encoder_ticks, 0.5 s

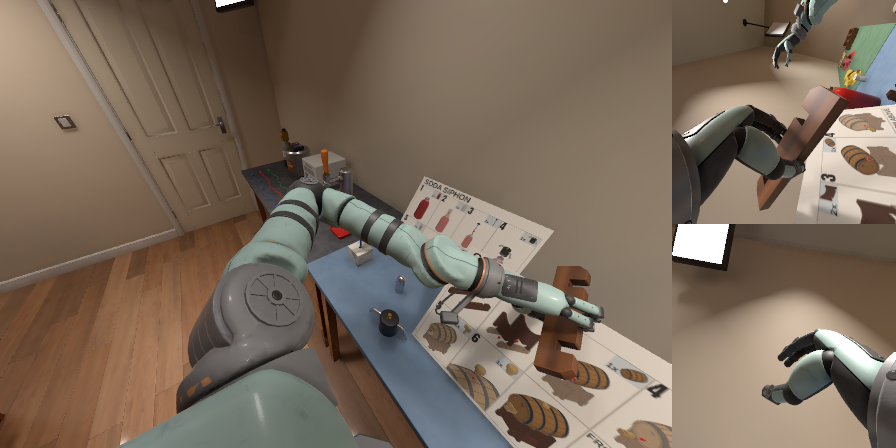R joints 6 56 8 132 3 -19 96, 469 -275 445, 79 59 -18, 40 -27 88, 40, tips 13 13 104, 18 65 105, 3 66 105. L joints 60 73 -65 130 -3 -19 68, 455 76 305, 64 -42 -65, -13 77 -63, 35, tips 13 -14 105, 18 -62 105, 3 -62 105. Torso joints 306. Base. Head 60 34. Camera 71 76 651, 37 72 -59, 86 -50 -6
2117,2680,2138,3548,2085,1831,3142,40,13,13,104,18,65,105,3,66,105,2727,2880,1308,3532,2018,1829,2821,35,13,-14,105,18,-62,105,3,-62,105,306,0,0,2048,2731,2439

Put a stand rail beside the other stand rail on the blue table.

2016,2856,2146,3483,2046,2162,3077,40,13,13,104,18,65,105,3,66,105,2787,2685,1263,3406,1956,2009,2782,20,13,-33,101,17,-50,103,3,-57,104,306,0,0,2048,2731,2440
